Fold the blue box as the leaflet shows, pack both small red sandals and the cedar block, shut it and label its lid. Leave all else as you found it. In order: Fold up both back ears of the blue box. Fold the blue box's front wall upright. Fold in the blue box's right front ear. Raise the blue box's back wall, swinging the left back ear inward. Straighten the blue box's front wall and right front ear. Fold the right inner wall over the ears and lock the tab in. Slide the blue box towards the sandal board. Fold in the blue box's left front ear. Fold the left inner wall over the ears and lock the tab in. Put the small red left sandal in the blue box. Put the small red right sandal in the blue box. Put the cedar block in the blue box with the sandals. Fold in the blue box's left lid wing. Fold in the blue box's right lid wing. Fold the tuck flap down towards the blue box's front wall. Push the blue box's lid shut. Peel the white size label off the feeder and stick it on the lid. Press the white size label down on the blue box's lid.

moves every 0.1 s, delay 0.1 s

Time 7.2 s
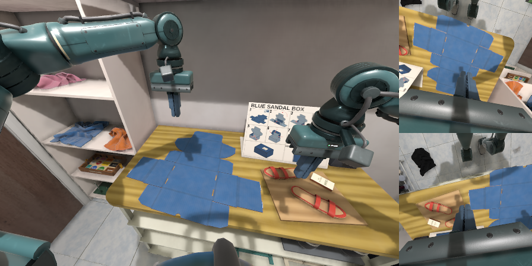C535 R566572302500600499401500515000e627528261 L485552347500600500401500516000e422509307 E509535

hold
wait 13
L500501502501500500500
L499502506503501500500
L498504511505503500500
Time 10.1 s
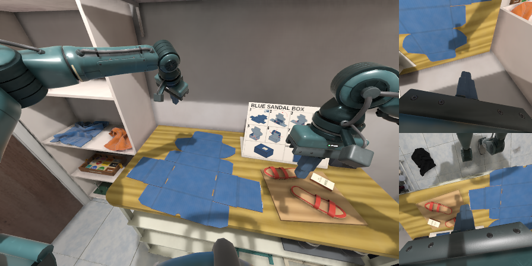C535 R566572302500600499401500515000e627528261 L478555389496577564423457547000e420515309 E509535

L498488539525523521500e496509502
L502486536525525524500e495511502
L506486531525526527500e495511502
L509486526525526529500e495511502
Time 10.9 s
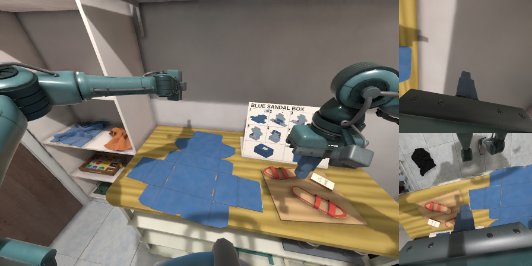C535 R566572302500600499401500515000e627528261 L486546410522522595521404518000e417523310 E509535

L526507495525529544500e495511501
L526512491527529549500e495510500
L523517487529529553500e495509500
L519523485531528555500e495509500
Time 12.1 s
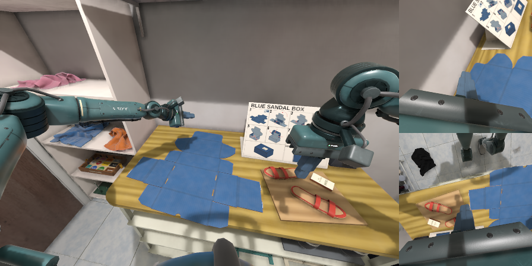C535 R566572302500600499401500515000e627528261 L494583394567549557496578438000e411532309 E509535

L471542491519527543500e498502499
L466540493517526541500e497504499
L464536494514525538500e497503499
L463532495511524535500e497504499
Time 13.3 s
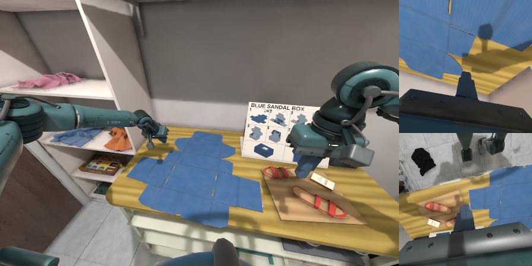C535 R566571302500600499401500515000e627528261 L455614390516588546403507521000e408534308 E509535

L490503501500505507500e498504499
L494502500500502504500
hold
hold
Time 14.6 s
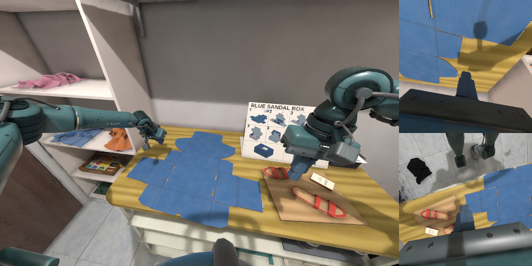C535 R559573301488599494404491527000e626528263 L453615390512588545403500526000e408535308 E509535

R466504495488519515500e495499507
R462502496486523516500e495501508
R458499496483526517500e495500508
R455497498479530517500e494499509
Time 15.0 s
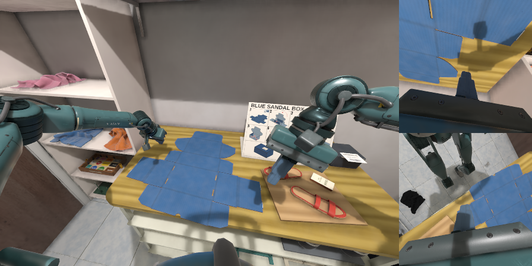C535 R543574299463591482421480559000e624528266 L453615390512588545403500526000e408535308 E509535

R453493502475534517500e493499510
R452490507471537517500e493500510
R454488514467541517500e492499510
R457487522462544516500e491499511
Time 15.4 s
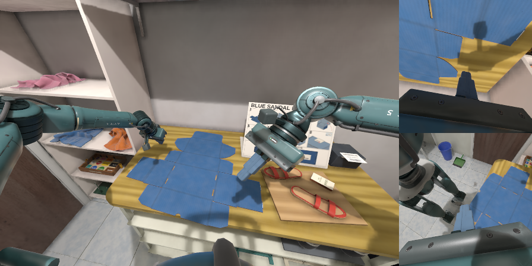C535 R524570302432570476466500594000e621527270 L453615390512588545403500526000e408535308 E509535

R461488532458546515500e492501511
R467491541455548514500e490501512
R474494550453549514500e489499512
R481496558452549515500
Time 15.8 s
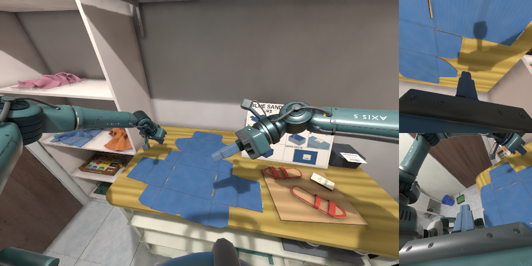C535 R509566318410543495524558578000e617527275 L453615390512588545403500526000e408535308 E509535

R488498563451549516500
R496502565450549517500
R503507565450549519500
R511514563452548520500
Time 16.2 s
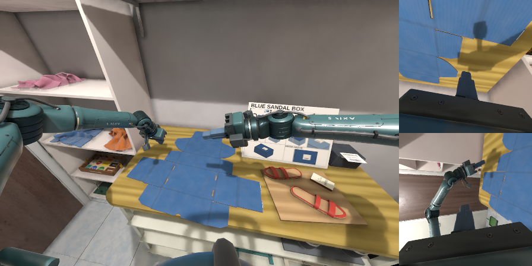C535 R507567344411532533532595496000e611527281 L453615390512588545403500526000e408535308 E509535

R519522559453548521500
R526529552455548521500
R531534544458548520500
R534537535461548520500e485501511
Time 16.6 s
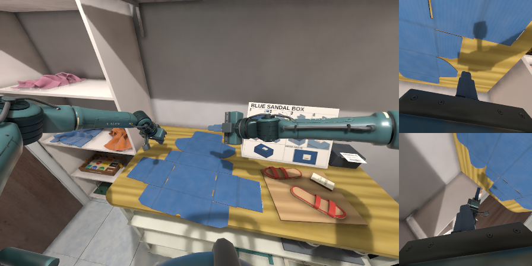C535 R517579366435542564479571433000e605528286 L453615390512588545403500526000e408535308 E509535

R535540526464547519500e485500510
R536540517468546517500e486501509
R536539508471544515500e486501509
R534536500475542513500e487500508
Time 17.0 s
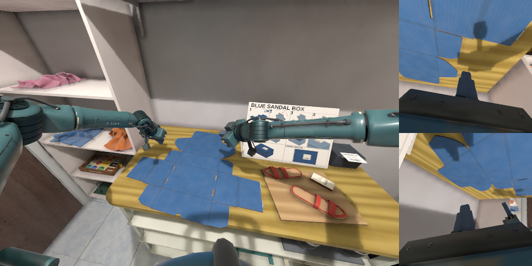C535 R531596374469563571422526443000e599529290 L453615390512588545403500526000e408535308 E509535

R530532495479540511500e488501507
R527529491482537509500e490503506
R524525488484533507500e491502505
R521521487487529505500e491502505
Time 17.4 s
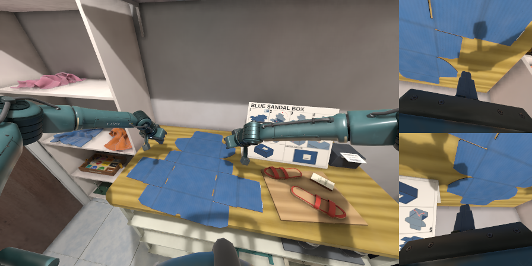C535 R543608370495579560401504488000e595530292 L453615390512588545403500526000e408535308 E509535

R517518487489525504500e492501504
R513514487491521503500e494501503
R510510489493517502500e494500503
R507507492495512501500
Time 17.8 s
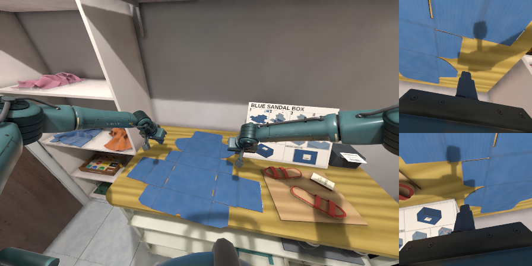C535 R549614365509587548402500519000e592530294 L453615390512588545403500526000e408535308 E509535

R505504495497507500500
R502502498499503500500
hold
hold
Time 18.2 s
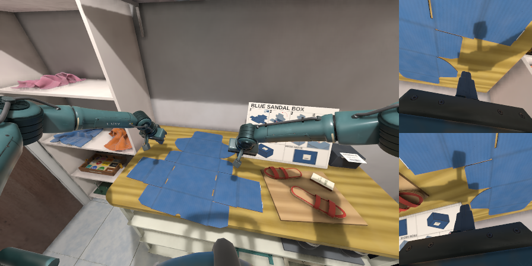C535 R550615364512588545403500526000e592531294 L453615390512588545403500526000e408535308 E509535

R500503500 L500504500
R500508500 L500508500e499508500
R500514500 L500514500e499515501
R500517500 L500517500
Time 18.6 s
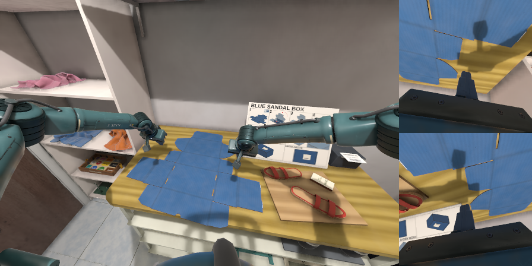C535 R550618364512588545403500526000e592532295 L453618390512588545403500526000e407538308 E509535

R500516500e501516502 L500516500
R500511500e502514501 L500511500
R500506500e502509500 L500505500
hold
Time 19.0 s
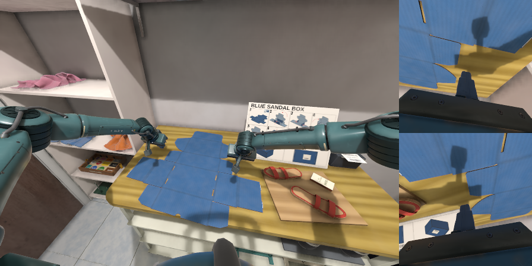C535 R550623364512588545403500526000e592537295 L453623390512588545403500526000e408541309 E509535

hold
hold
R500504498 L501504498
R500510495 L501508496
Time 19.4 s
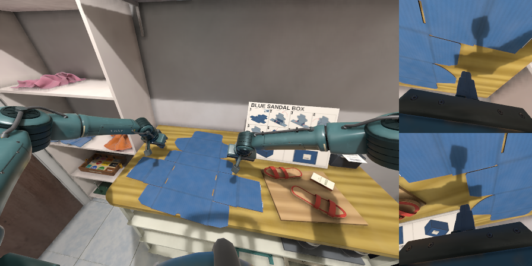C535 R550623363512588546403500526000e592538295 L453623390512588546403500526000e408541309 E509535

R500519493 L502515493
R500524493500501500500 L502520493500501500500
R499524495 L502522495
R500520497 L501519498
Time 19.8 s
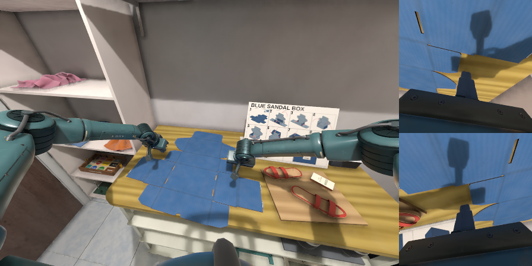C535 R550632361512588545404500527000e592543295 L453631387512588545404500526000e409544309 E509535

R500515499 L501514499
R500511499 L500510499
R500506500 L499506500
R500507500 L500504501
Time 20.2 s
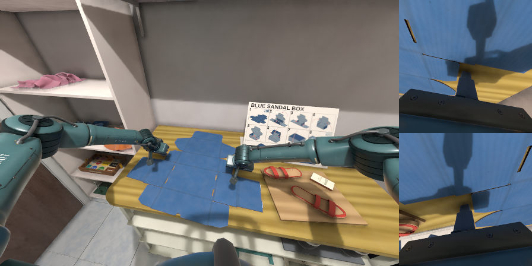C535 R550636361513588546404500527000e591546296 L454635387513588546404500527000e410547310 E509535

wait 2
R500506500
R499504500 L500503500
R497503501e497498501 L502502500
R495501501e495497502 L504501499
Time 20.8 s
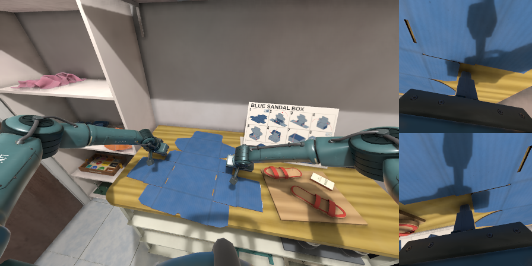C535 R550636361513588546404500527000e591545296 L454635387512588546404500526000e410547310 E509535

R492501502 L508500499
R490500503 L509500498
R491500503 L508500498
R494500502 L505500499
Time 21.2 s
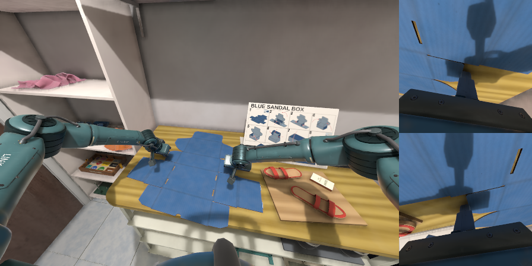C535 R548636361513588545404501527000e588546297 L456635386512588545403499526000e411547310 E509535

R494500501
hold
hold
R494498501 L506498499
R494494501 L506494499
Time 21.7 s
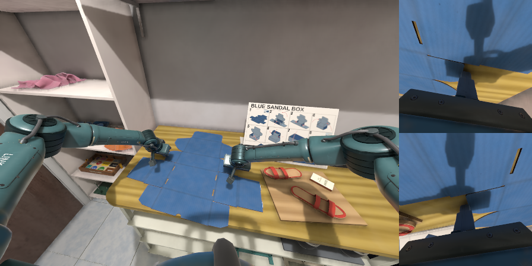C535 R548636361514588545404501527000e588546297 L456635386511588546403499526000e411546311 E509535

R493488501 L506488499
R492483501 L508483498
R490481501 L510482498
R489483502 L511483498
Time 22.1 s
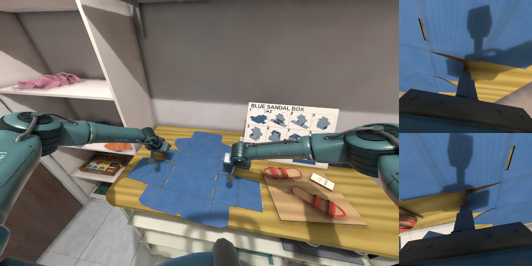C535 R547632362514588545404501527000e589543297 L457630386511588546403499526000e410543310 E509535

R490487502 L510487498
R492492502 L509492498
R494497501
hold
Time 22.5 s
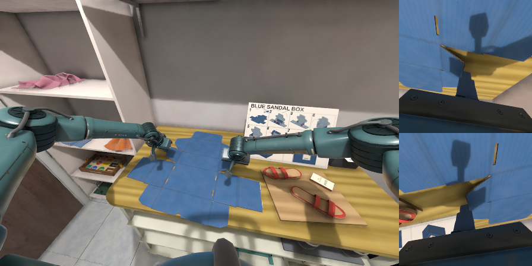C535 R545627362514588545404501527000e588541297 L459625385511588546403499526000e410541310 E509535

R496500500
hold
hold
R500502499e500498500 L500501500
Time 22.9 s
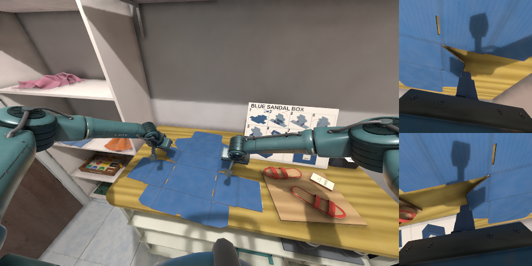C535 R545626362514588545404501527000e588541297 L459625385511588546403499526000e410541310 E509535

R503503498 L497503501
R508508497 L492508502
R511512497 L489513503
R510518498 L490518503
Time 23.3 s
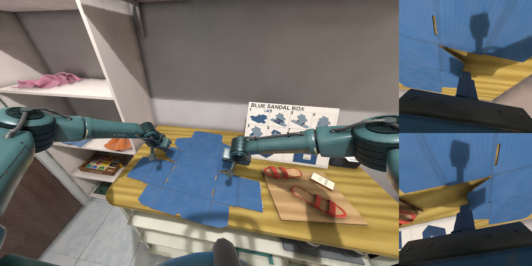C535 R547628361513588545404500527000e590541296 L457627386512588545404500527000e409543309 E509535

R505519499 L495519502
R499515500 L502514499
R495508501 L506508499
R494503501 L506504498
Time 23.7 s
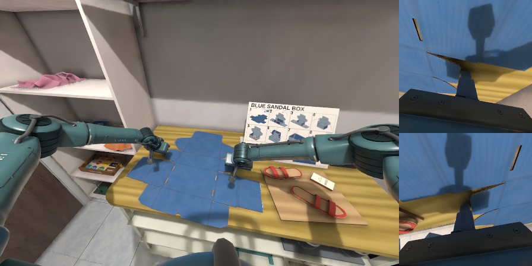C535 R548635361512588545404500526000e589545296 L456634386513588545404500527000e410546310 E509535

R496501502 L503502499
R496500501 L504500499
hold
hold
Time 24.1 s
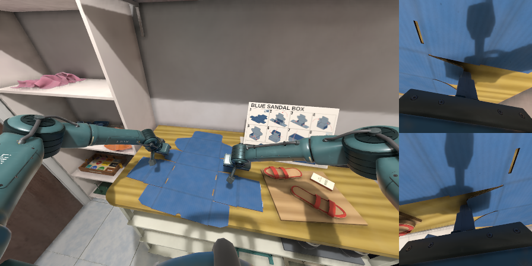C535 R547635361513588545404501527000e589546297 L456634386512588545403499526000e411547310 E509535

R493499500500499501500 L500499497500500499500
R488498500500498501500 L495498495500499499500
R480496501500497501500e489497504 L488496492500498499500
R474494502500496501500e486497505 L482494489500497500500e481497488
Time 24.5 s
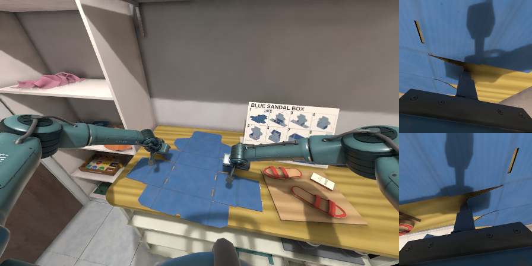C535 R545635362513588545403501526000e587545297 L454634385511588546403500525000e408546309 E509535

R469492502500495501500e482497506 L479493487500496500500e478500486
R467492502500495501500e482497505 L478493486499496499500e477498484
R466492502500495501500 L479493486499496499500e480495485
R466492501500495501500 L481492487500496499500e481494486
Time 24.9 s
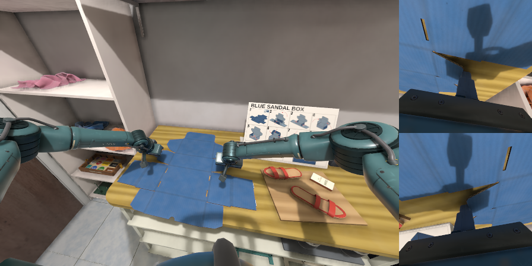C535 R535632363511588546402501520000e580544300 L444631380509588546402499519000e399545303 E509535

R469490501500496501500 L489490489500497499500
R472488501500497502500 L498488492
R473487501 L509486494
R475488502 L517487495499500500500
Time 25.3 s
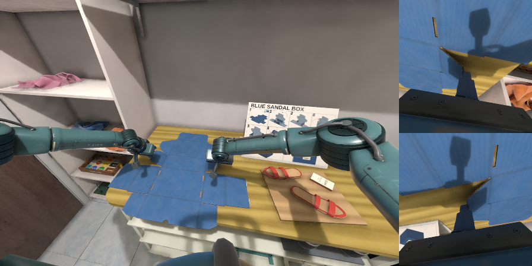C535 R525627364508588547401501516000e574543301 L440626377507588547401500516000e395542299 E509535

R474491502 L523490496
R474495503 L525494497499500499500
R474497504500500503500 L526498496499500497500
R474502504501499506500e486504501 L525502496499500494500
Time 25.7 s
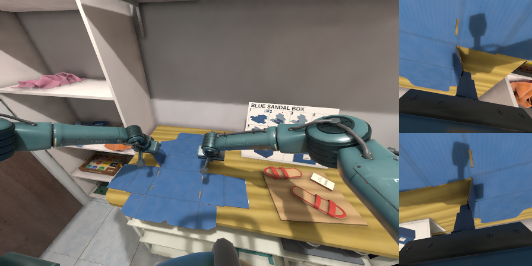C535 R515623364507588546401500516000e567543302 L449622375508588546401501515000e398541301 E509535

R476508504501499509500 L524508496499500491500
R479513503502500511500 L521513497499500488500
R483517502502500512500 L518517497498500488500
R487519502502500510500 L513519498498500490500
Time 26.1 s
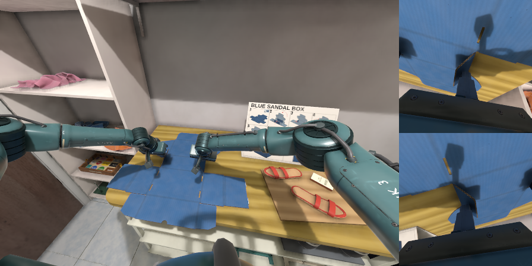C535 R505627366495587549402486515000e565548302 L459626373520587545402514515000e399545303 E509535

R491518502501500507500 L509518499499500494500
R493515502 L506516499500500497500
R496511501 L503511500
R498507500 L501507500
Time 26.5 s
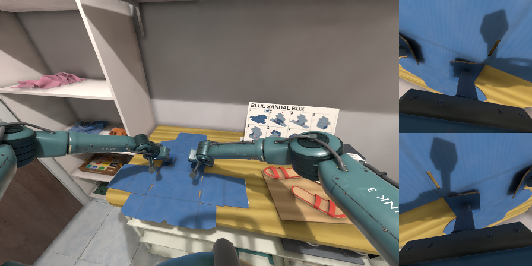C535 R502633367488586550404478515000e564554301 L462632373527586544404522515000e400549303 E509535

R500504500 L501504500
L501504500499500500500e503499502
Le503498502
hold
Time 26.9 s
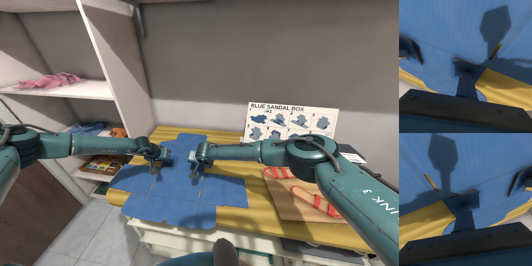C535 R502635367488586550404478515000e563554302 L463634373527586544404522515000e401549304 E509535

L500502500
R501499499 L498498500
R504493499499500499500 L496491500500500501500
R508482499499500497500 L491479501501500503500
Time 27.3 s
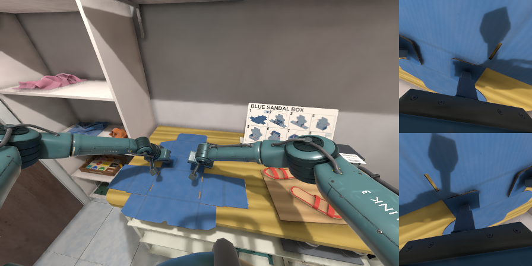C535 R502635366488586550404478515000e564554301 L462633372527586543404522515000e400548303 E509535

R511472499499500496500 L489470502501500505500
R512467498499500494500e508473501 L487465502500500507500
R512467496499500493500e506472500 L488466501499500508500e496491497
R507472490499500494500e505476499 L489473495495501509500e500481499
